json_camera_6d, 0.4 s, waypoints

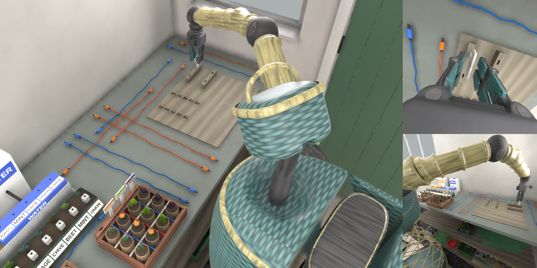R -22 -388 1892, 1 67 75, 87 37 -34, 28. Base. Camera 2060, 1 -67 -75
{"arm": {"position": [-0.022, -0.388, 1.892], "rotation": [0.498, -0.649, 0.575, 0.867, 0.368, -0.336], "gripper": 0.028}, "base": [0.000, 0.000, 0.000]}

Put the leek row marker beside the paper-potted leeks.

{"arm": {"position": [-0.022, -0.388, 1.892], "rotation": [0.498, -0.649, 0.575, 0.867, 0.368, -0.335], "gripper": 0.001}, "base": [0.000, 0.000, 0.000]}
